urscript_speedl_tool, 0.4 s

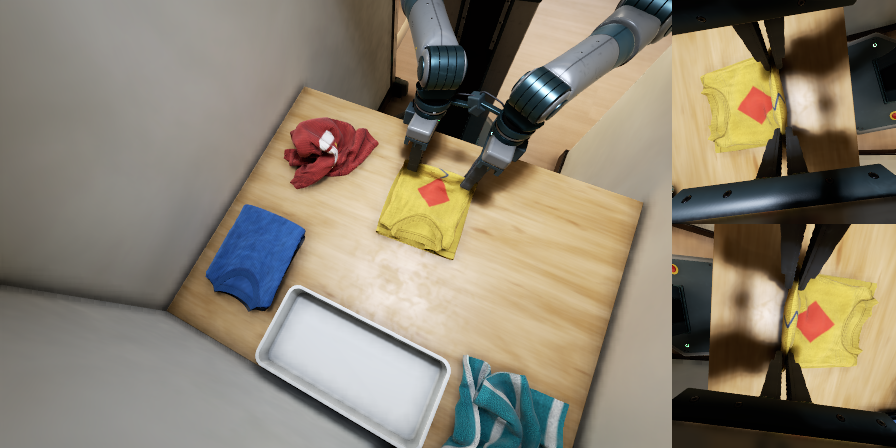R 92 773 414, -12 97 -19, -42 -23 -88, 8. L 210 772 358, -24 96 -13, 42 23 88, 8. Camera 812, -12 94 33, 99 12 0

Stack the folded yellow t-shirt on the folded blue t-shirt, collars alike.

speedl(in_tool([-0.003, 0.061, -0.090, -0.30, -0.01, 0.05]), a=5) # right
rq_move(239) # right
speedl(in_tool([0.014, -0.069, -0.087, 0.28, 0.00, 0.07]), a=5) # left
rq_move(240) # left
